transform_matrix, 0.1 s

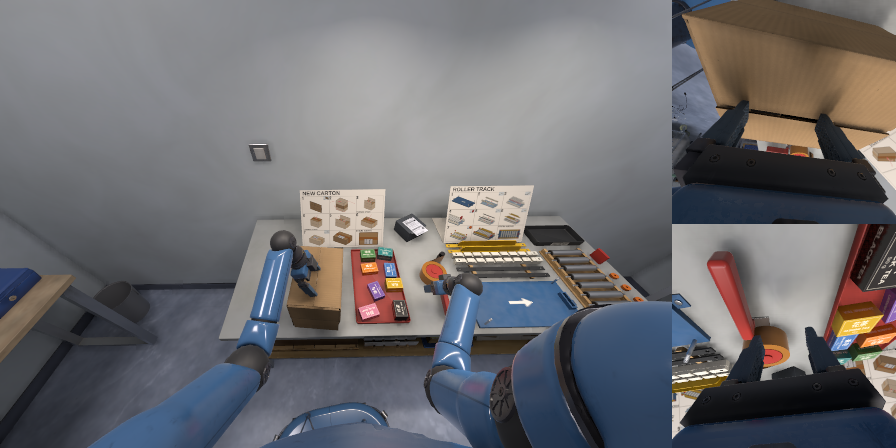R 480 -485 94, 44 -1 -90, 9 100 3, 58. L 531 -7 209, -8 -34 -94, 97 -23 0, 94. Base. Camera 102 -13 932, 69 -12 -71, -17 -99 0
right matrix: -0.895 0.086 0.437 0.480 0.090 0.996 -0.012 -0.485 -0.436 0.028 -0.899 0.094; gripper: 0.058
left matrix: 0.211 0.974 -0.079 0.531 0.911 -0.226 -0.344 -0.007 -0.353 0.000 -0.936 0.209; gripper: 0.094
base: 0.000 0.000 0.000

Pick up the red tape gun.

right matrix: -0.882 0.233 0.409 0.467 0.212 0.973 -0.096 -0.528 -0.420 0.002 -0.907 0.078
left matrix: 0.204 0.976 -0.077 0.534 0.914 -0.218 -0.342 -0.006 -0.350 -0.001 -0.937 0.192
base: 0.000 0.000 0.001
